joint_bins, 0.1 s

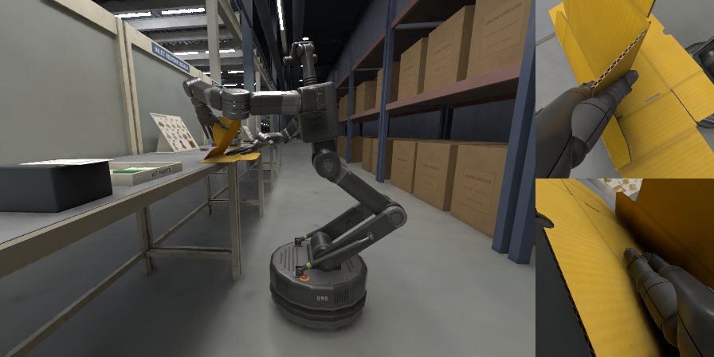R joints 44 59 -64 129 32 -30 28, 419 -87 768, 28 31 -91, 58 70 42, 29, tips 56 104 74, 26 144 96, 3 153 102, -24 144 98, -41 121 88. L joints 92 34 -66 81 104 -105 -34, 485 175 930, -26 32 -91, 3 94 33, 37, tips 67 -96 78, 26 -142 99, 4 -153 102, -18 -145 97, -40 -123 85. Torso joints 191. Base. Camera 137 1257 938, 10 -98 -18, -100 -10 -2

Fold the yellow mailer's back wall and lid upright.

127 128 128 127 128 129 128 38 128 128 128 128 128 128 128 128 128 130 129 128 128 129 126 134 116 112 110 133 126 127 71 128 128 128 128 128 128 128 128 128 128 128 128 128 128 128 129 128 128 128
